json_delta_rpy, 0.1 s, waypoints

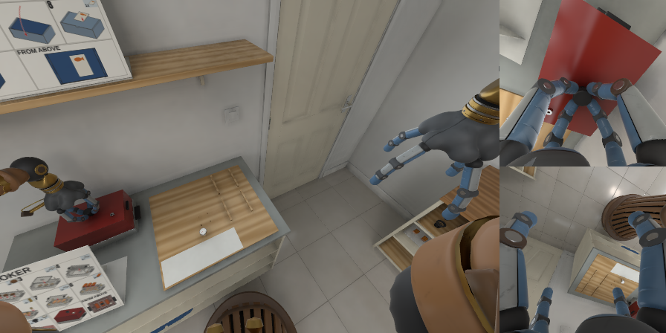R 355 -479 530, 0 0 -100, 0 100 0, 195, tips 0 -110 179, 109 0 179, 0 109 179, -109 0 179. L 583 655 170, 0 0 -100, -2 100 0, 29, tips 0 24 179, 25 1 179, 0 -25 179, -24 0 179. Base. Camera 111 -9 904, 66 -8 -75, -12 -99 0

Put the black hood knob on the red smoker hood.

{"right": {"position": {"x": 0.1, "y": -0.2, "z": 0.4}, "rotation": {"roll": 0.1, "pitch": 0.3, "yaw": 0.0}, "ring": {"ring_x": 0.1, "ring_y": 0.0, "ring_z": 0.0}}, "left": {"position": {"x": 0.0, "y": -0.3, "z": 0.0}, "rotation": {"roll": -0.1, "pitch": 0.0, "yaw": -34.0}, "grip": 0.07, "thumb": {"thumb_x": 0.0, "thumb_y": -11.2, "thumb_z": -5.5}, "index": {"index_x": -15.2, "index_y": -0.3, "index_z": -7.3}, "middle": {"middle_x": -0.4, "middle_y": 15.9, "middle_z": -8.0}, "ring": {"ring_x": 15.7, "ring_y": -1.3, "ring_z": -7.9}}, "base": {"forward": -0.4, "left": 0.0, "turn_left": 0.0}}
